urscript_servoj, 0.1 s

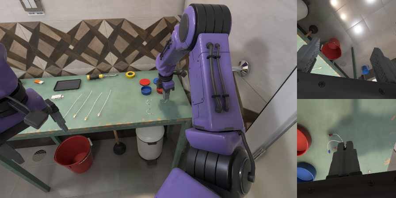R joints 147 31 -34 93 0 -49 -80, 394 -592 57, -5 -8 -100, -84 54 0, 3. L joints 131 7 77 85 97 107 -142, 418 -58 288, 0 0 -100, 0 100 0, 94. Torso joints 737. Camera 99 -64 608, 45 -57 -69, -79 -62 0
servoj([2.5657, 0.5460, -0.5912, 1.6291, 0.0012, -0.8596, -1.3932]) # right
rq_move(247) # right
servoj([2.2880, 0.1229, 1.3352, 1.4769, 1.6997, 1.8602, -2.4784]) # left
rq_move(0) # left
set_torso([0.737])

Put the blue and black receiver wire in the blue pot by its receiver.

servoj([2.4269, 0.5877, -0.4526, 1.3921, 0.0754, -1.0055, -1.3291]) # right
rq_move(243) # right
servoj([2.2886, 0.1242, 1.3358, 1.4788, 1.6998, 1.8600, -2.4775]) # left
